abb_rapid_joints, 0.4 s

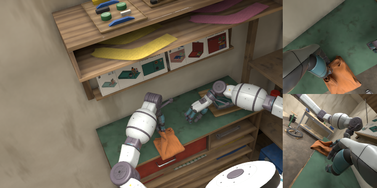R joints 128 57 -94 85 -34 60 103, 797 -234 921, 9 37 -93, 5 93 37, 22, tips 22 36 154, 30 79 155, 6 79 154. L joints 120 14 -71 69 77 -103 48, 827 -37 904, -58 3 -81, -81 4 58, 0, tips 21 -51 152, 25 -72 155, 6 -65 153. Torso joints 285. Base. Camera -164 394 2185, 71 -24 -66, -43 -89 -14
T_ROB_R: MoveAbsJ [127.7,57.4,-93.6,84.9,-33.8,60.3,103.1], vmax, fine, tool0;
T_ROB_R: g_MoveTo 22.3;
T_ROB_R: Set_thumb [21.8,36.4,153.6];
T_ROB_R: Set_index [29.8,79.0,154.5];
T_ROB_R: Set_middle [5.5,79.3,154.3];
T_ROB_L: MoveAbsJ [119.9,14.5,-71.1,68.6,76.9,-103.0,48.3], vmax, fine, tool0;
T_ROB_L: g_MoveTo 0.0;
T_ROB_L: Set_thumb [20.9,-51.3,151.9];
T_ROB_L: Set_index [24.9,-71.9,154.6];
T_ROB_L: Set_middle [6.0,-65.3,152.7];
Set_torso [285.3];
Set_base [0.0,0.0,0.0];

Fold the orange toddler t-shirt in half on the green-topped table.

T_ROB_R: MoveAbsJ [127.7,57.5,-93.6,84.9,-33.8,60.3,103.0], vmax, fine, tool0;
T_ROB_R: g_MoveTo 22.2;
T_ROB_R: Set_thumb [21.6,36.5,153.6];
T_ROB_R: Set_index [29.8,78.9,154.5];
T_ROB_L: MoveAbsJ [120.7,12.2,-73.8,61.9,81.2,-104.1,45.4], vmax, fine, tool0;
T_ROB_L: Set_thumb [25.2,-81.0,138.3];
T_ROB_L: Set_index [28.5,-47.0,143.9];
T_ROB_L: Set_middle [6.5,-58.4,149.1];
Set_base [0.2,0.0,0.0];
